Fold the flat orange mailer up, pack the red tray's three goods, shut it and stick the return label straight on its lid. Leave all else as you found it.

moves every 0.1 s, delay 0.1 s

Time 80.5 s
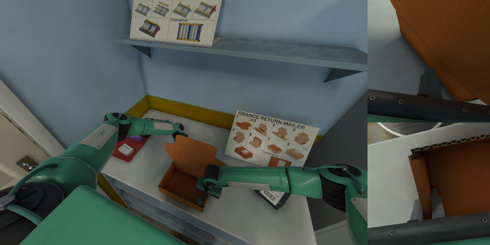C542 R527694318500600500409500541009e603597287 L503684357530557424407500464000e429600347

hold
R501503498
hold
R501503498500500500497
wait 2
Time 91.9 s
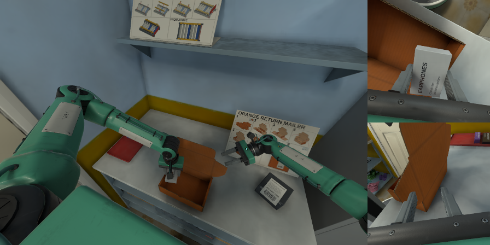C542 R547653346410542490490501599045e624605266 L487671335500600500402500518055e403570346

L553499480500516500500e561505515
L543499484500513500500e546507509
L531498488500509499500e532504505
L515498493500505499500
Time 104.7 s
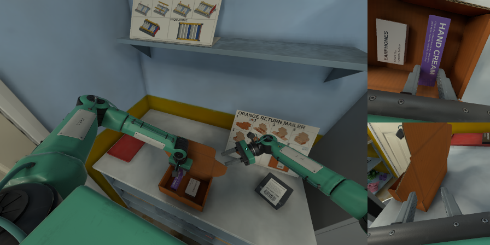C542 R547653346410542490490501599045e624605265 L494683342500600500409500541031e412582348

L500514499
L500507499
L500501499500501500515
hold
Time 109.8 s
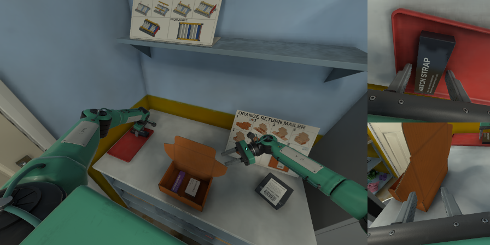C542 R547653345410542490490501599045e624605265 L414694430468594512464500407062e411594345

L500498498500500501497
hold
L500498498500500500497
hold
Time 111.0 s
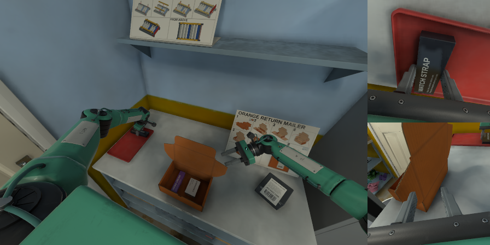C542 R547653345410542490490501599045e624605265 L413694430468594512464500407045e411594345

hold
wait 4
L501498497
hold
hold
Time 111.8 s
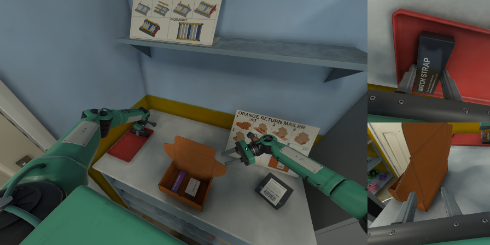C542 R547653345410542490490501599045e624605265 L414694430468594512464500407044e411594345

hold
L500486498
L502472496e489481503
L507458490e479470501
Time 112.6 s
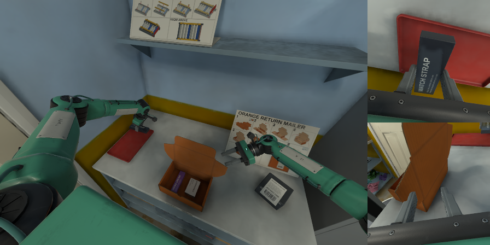C542 R547653345410542490490501599045e624606265 L420673420468594513464501407044e396578342

L519495438
L518500436
L519500437e484497489
L519500437e486497490
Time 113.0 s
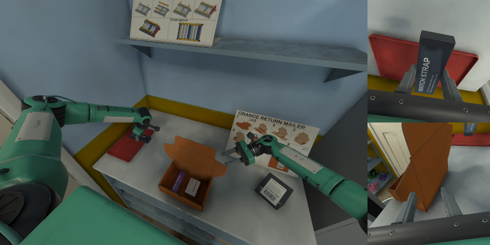C542 R547653346410542490490501599045e624606265 L428671395468594514463501407044e384574335

L520499438499501500500e491500493
L524500439e496502497
L528500441e504504503
L534500446e511506509
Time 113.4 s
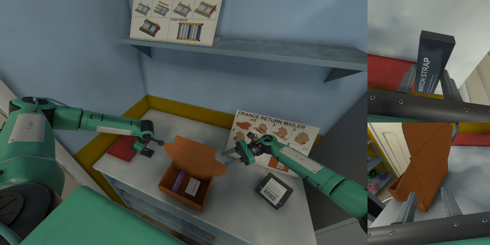C542 R547653346410542490490501599045e624605266 L436670372468594514462500408044e379573331

L540499450500501500500e521509515
L546500455e531511521
L550500461499501500500e542513525
L555499467499501500500e550515526
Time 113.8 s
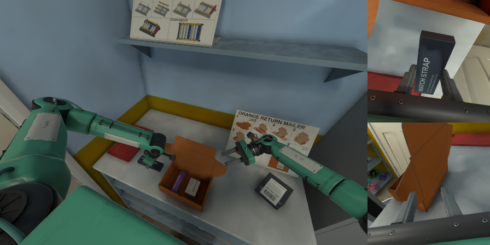C542 R547653346410542490490501599045e624605266 L455671349468594514461501408044e387576337

L557499472500501500500e556514525
L558499475500501500500e557519520
L559499476500501500500e550541508
L560499476e544558497
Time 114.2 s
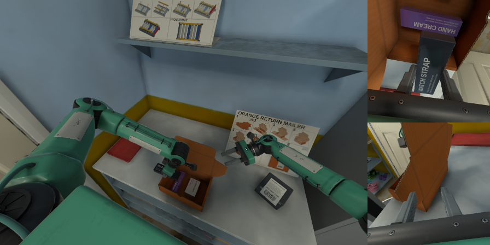C542 R547653346410542490490501599045e624605266 L479671337468594514459500409044e409583347

L555500478500501499500e542559490
L543500483e536543490
L531500487500501500500e528528492
L516499494e516513496
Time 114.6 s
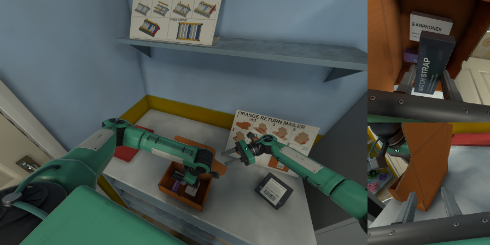C542 R547653346410542490490501599045e624605266 L500671329469594514459500409044e427605345

Le505504499
hold
L499499499
hold
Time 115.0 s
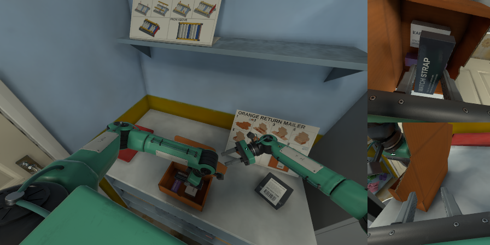C542 R547653346410542490490501599045e624605265 L503670328469594514458500409044e431609344

hold
L499500500
hold
hold
hold
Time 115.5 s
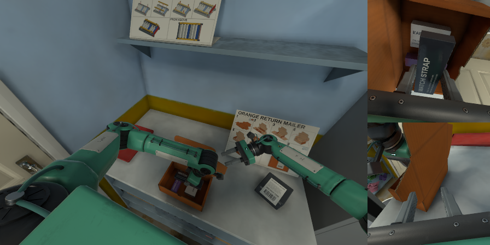C542 R547653346410542490490501599045e624605266 L503671328469594514458500409044e430609344

L499508501
L498519503
L498528502
L499531501
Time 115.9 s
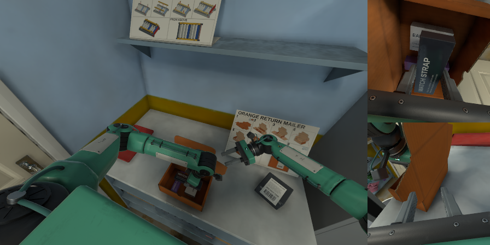C542 R547653346410542490490501599045e624605266 L502676329469594514458500409044e430610343

L500526499
L500517499e503504498
L500508499
L500501499501500500515
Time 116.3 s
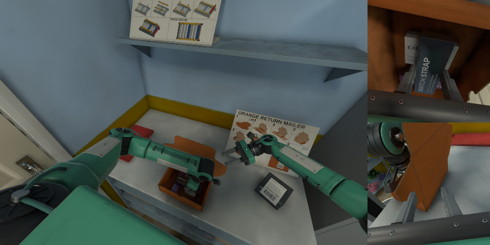C542 R547653346410542490490501599045e624605266 L502687330468594514458500409044e431614341

hold
hold
hold
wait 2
L500488499
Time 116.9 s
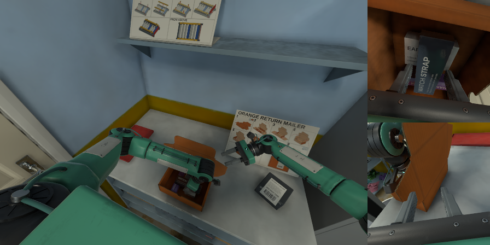C542 R547653346410542490490501599045e624605266 L502687329468594515458500409059e431614341

L499475500500500499491
L493464501499500499500
L483460502498500498500e478479507
L466469506498500495500e456476502
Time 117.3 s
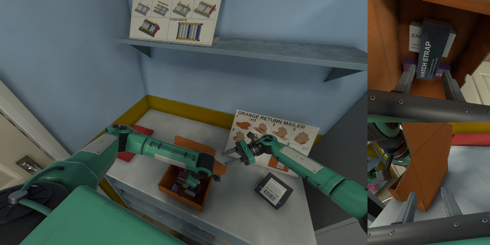C542 R547653346410542490490501599045e624605266 L500675330470594514458500409050e428611342

L451482510497500493500e436477493
L442488512496500492500e425476484
L442489513495500490500e423471476
L447489515493500487500e423466468
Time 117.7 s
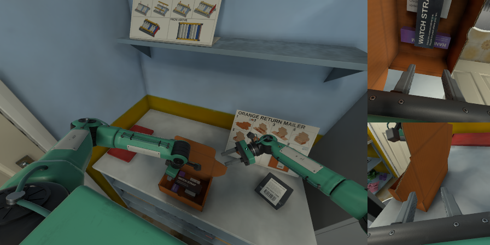C542 R547653346410542490490501599045e624605265 L480667335481598509458500409050e403601339

L450487519491499482500
L454485523488499477500
L460483527486500473500
L475482529486500470500
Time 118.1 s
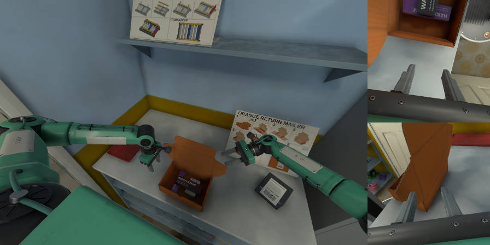C542 R547653346410542490490501599045e624606266 L459662344510599494458499409050e371585322

L491483530486499468500
L506484530485499468500
L517485529485500468500
L522485527486500468500
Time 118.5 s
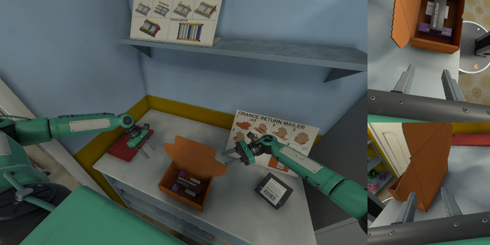C542 R547653346410542490490501599045e624606266 L456655358553581474458499409050e361578312

L521484525486499469500
L517486520489499475500
L512490513493500483500e516517513
L507493506496500491500
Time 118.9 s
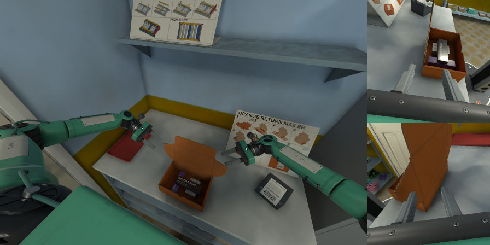C542 R547653346410542490490501599045e624605265 L464649368580547463458499409050e368587317

hold
hold
hold
hold
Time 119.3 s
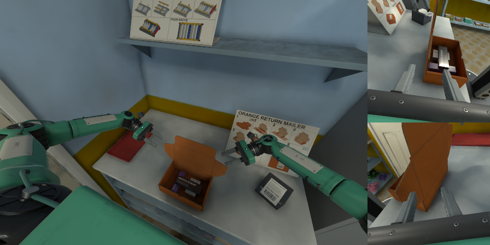C542 R547653346410542490490501599045e624605266 L465648369582542462458499409050e370589319

hold
L501499498
hold
L501499498
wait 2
R500499498 L513499494499501500490
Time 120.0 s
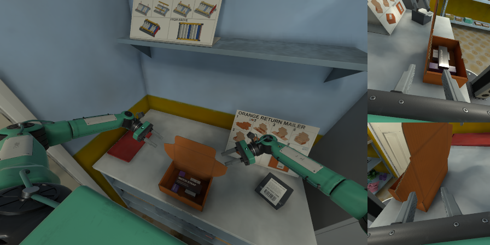C542 R547653346410542490490501599045e624605266 L465648369582542462458499409050e370589319

R500500497 L527500489499501501500
R500500497499501500500 L540500483499500501500
R500500497 L546499478
R499500497 L541499479
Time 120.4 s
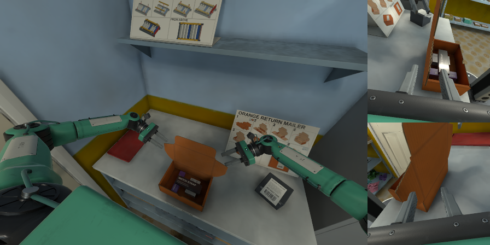C542 R547653345410542491490501600045e625606265 L475649365582542461458497409040e372591321

R499500497 L531499484500500500460
R499500497500500501500 L517499491
R499500497
R499500497499500500500
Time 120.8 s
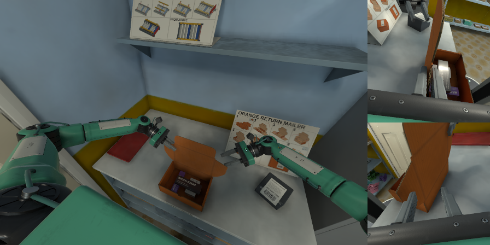C542 R546654345409541491491502600045e625606265 L488649359581542461458497409003e376594323

R499499496
R497499492
R496499488
R494499486
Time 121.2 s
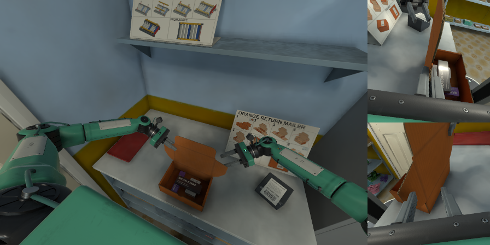C542 R545654343409541490491503600045e625606264 L488649359582542461458497409003e376594323

R492498485
R488498486
R485498487
R484499490500501501500e500500500
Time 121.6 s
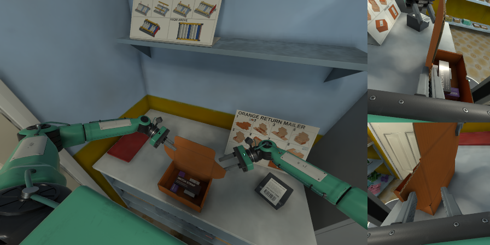C542 R542654338409541490491502600045e628607261 L488649359581542459457497410003e376594324

R482499492500501501506e498500502
R481499495
R482499498
R484499501500504500497
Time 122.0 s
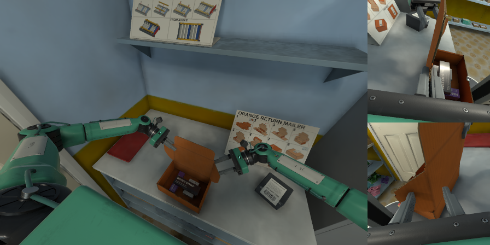C542 R535654335409541491491502600051e627607261 L488649359581543459456497410003e376594324

R485499502500508500489
R487499503500513500500
R489499504500516500490
R492499505500517499500
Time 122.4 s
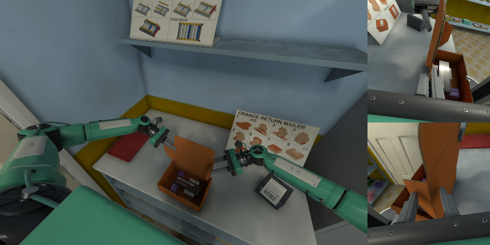C542 R529654336409541500502503600040e628608260 L488649359581542460457497410003e376594323

R492499506500517499490
R494499508500516500487
R495499507500516500490
R497499507500514500491
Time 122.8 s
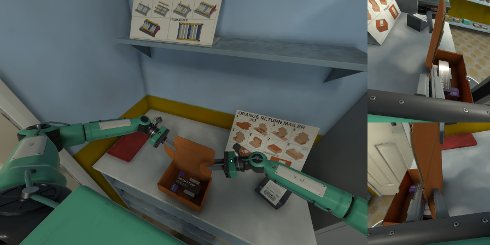C542 R526654339412542522526503597018e631607257 L488649359581542460457497410003e376594324

R498499506500512500494 L502499498500499500534
R500499503500507500500
R500499501
hold
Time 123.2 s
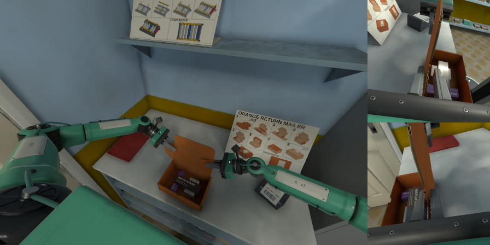C542 R525654341417542536541503591007e632603257 L488649359581542460457497410017e376594324

L499499499501499500504
L492499503
L483498507500500500500e497495499
L470498513e494492498
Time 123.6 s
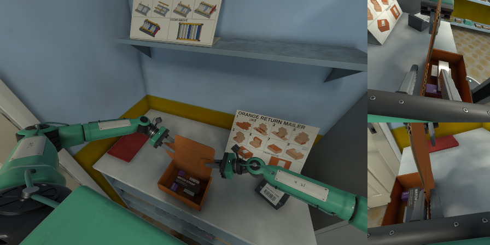C542 R525654341417542537542503591007e632603257 L487649359582543461458497409041e375594323

L460499518500501500505
L458500522500503500500
L463501527500506500500
L485505531500514500500
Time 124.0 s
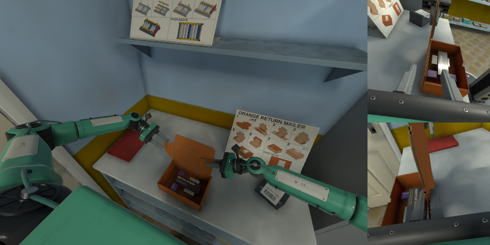C542 R526653341417542537542503591007e632603257 L472649367581542459456497410046e373591322

L506509533500522500500
L516508527500522500500
L513505519500516500500
L506501508500508500500
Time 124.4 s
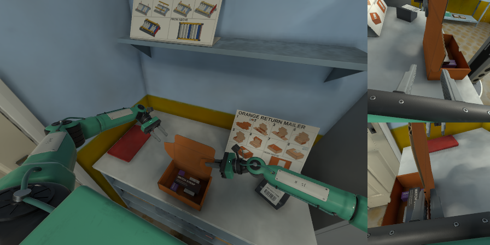C542 R525653341417542537542503591007e632603257 L469652380568541440435497424046e392598334

hold
hold
hold
hold
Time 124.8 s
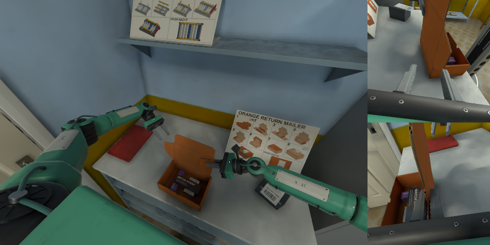C542 R525653341417542537542503591007e632603257 L471653383564541435430497429046e399599338

hold
hold
R501499499 L501498499
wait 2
L501499498
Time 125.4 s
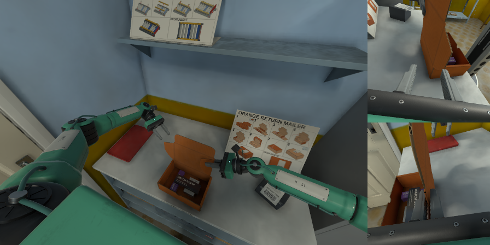C542 R525653341417542537542503591007e632603257 L471653383564541435430497429046e399599338

hold
L506499495500503500500e509498505
L515499488500508500500
L523499483499512501500
L528499479499514501500
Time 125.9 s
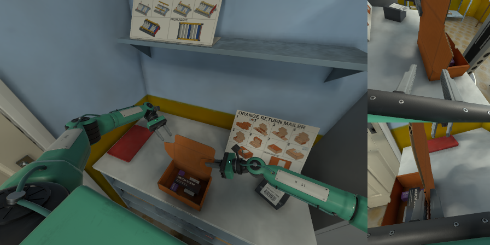C542 R526653341417542537542503591007e632603257 L475653380559541430425497434046e401599339

L522499480500512500500
L508499483
L496498485
L492498484
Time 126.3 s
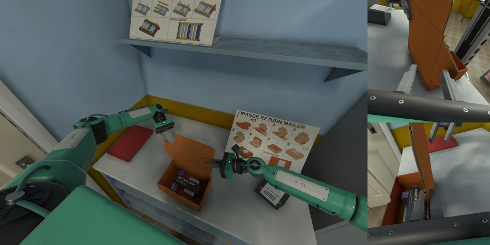C542 R525653341417542537542503591007e632603257 L482653373549541423416497445046e406600341

L495498482499500500500
L499498481
L503498480
L506498479
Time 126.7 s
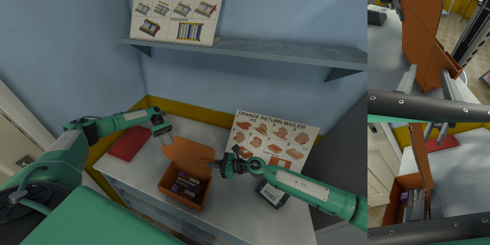C542 R526653341417542536541503591007e632603257 L480652366549540423417496445046e400600338

L509499481500500500506e496499498
L511499483e498498499
L512499486500497500496
L513499489500493500500
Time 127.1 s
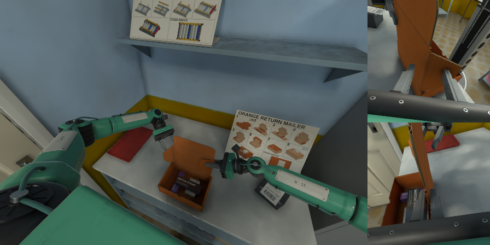C542 R526654341417542536541503591007e632603257 L482653360548540422416496446052e396600336

L512499491500490500493
L512499492501486500500
L511499494501484500489
L510499497500483500500
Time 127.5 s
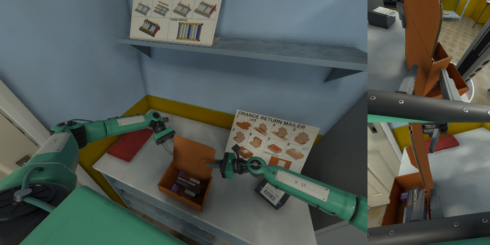C542 R526654341417542536541503591007e632603257 L487653356559541430425496435041e391599333

L510499499500483500488
L510499500500483501500
R498499500500502500527 L510499500501485501491
R496498500499503500500 L508499502501487500481
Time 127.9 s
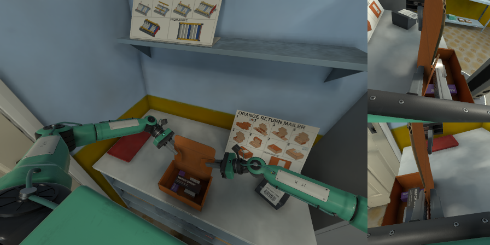C542 R526654341417542537542503591007e632603257 L491652356574542447443495418019e383598328

R502498497499503500500 L506499502500490500500
R515499491
R530500484
R542499479
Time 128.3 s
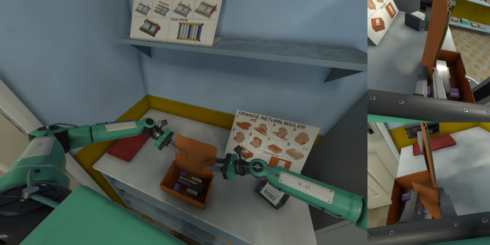C542 R529653339418543539544504589034e634601256 L494653357580542458455496411006e380598326

R542493490494498496511
R533483512485494488500e504460522
R519475532477491480500e486442557
R504475538473490476500e467439573
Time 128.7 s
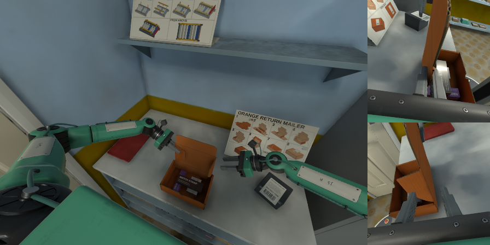C541 R545649340422556527541512591045e640594251 L493652358580542458455496411006e379598326

R488475535472489475500e447444579
R471479528472489475500e426455580
R460482521473490476500e413469571
R457485516476491478500e408491557
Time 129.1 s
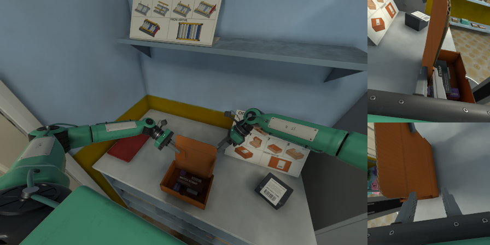C542 R540641353442581492535534587045e619571282 L493652357580542458455495411006e380598325

R458487513479491480500e404507545
R465490509482493484500e409509532
R473491506487495488500e421506521
R487494502494497494500
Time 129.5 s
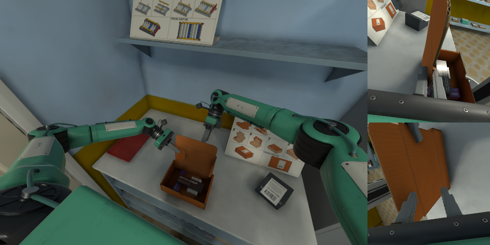C542 R522634360472585456538552576045e582569301 L494652357580542458455496411006e380597325

R496498499
R502500498500500500500
hold
hold
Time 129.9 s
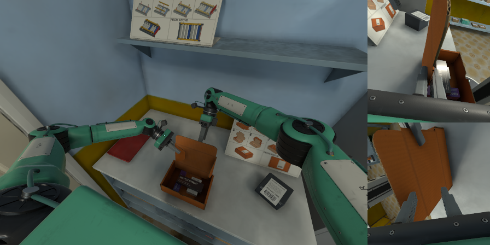C542 R520634360476584452538554575045e571570303 L493653357580542458455496411006e380598325

hold
hold
R500499497
hold
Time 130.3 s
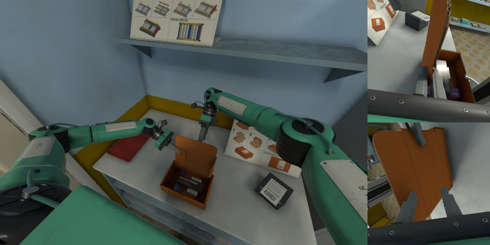C542 R520634360476584452538554575045e571571303 L494653357580542458455496411006e380598325

hold
R501498497500499500500
R502497495501496500500
R502497492501494500500
R500498489
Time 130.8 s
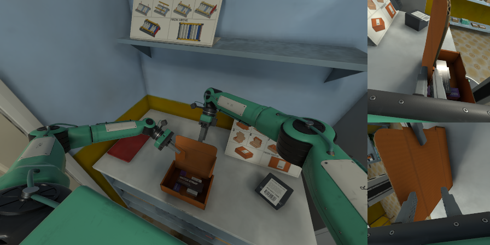C542 R520634360477585452536553576045e572570303 L494653357580542458455496411006e380598325

R497498487
R495499485500500500500
R494500484
R494504483
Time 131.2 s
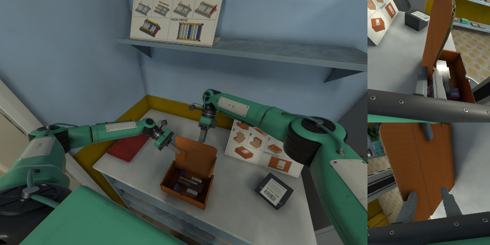C542 R519634355479585451534553578045e576569302 L493653357580542457455496411006e380598325

R493507483
R494512483
R494515485500500500506
R496517488
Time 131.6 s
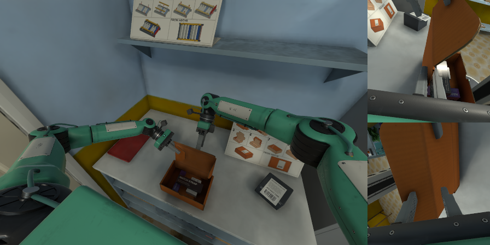C542 R516636349478584451533554578045e580569302 L493653357580542457454497411006e381598326

R497517491501500499500
R499516493505499498495
R500515495508499497487 L501499500500498500528
R501513498507500497500 L503499497500496500500
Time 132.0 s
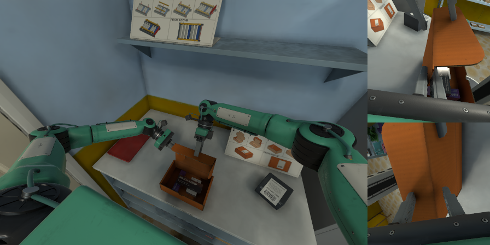C542 R514642346479586453534552579047e582572301 L494653357580542457454496411006e381598326

R502511499505500497500 L503499496501494500500
R501507500 L493499501500495500500
R501503499502500499500 L480499508
L467499515
